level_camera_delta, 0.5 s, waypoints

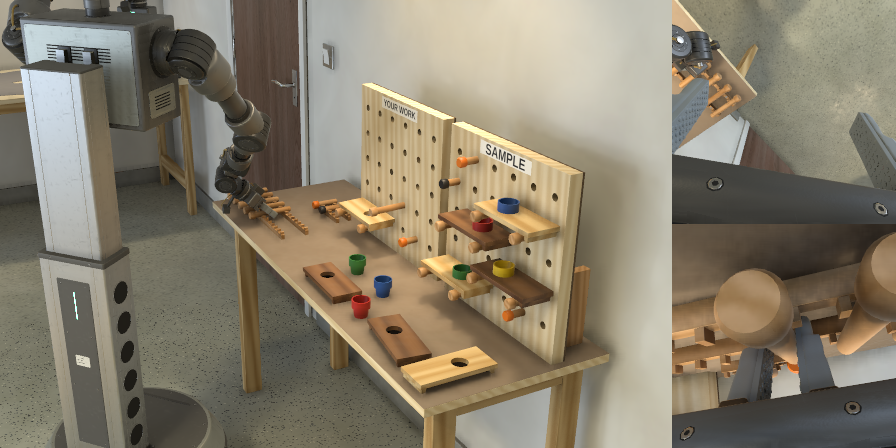R -220 1053 2681, 65 69 31, -43 0 90, 18. L -589 487 2602, 0 100 0, -93 0 38, 110. Base. Camera 1076, 0 38 93, 100 1 0

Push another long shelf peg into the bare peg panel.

R499473499500500500482 L500500500 B500500500
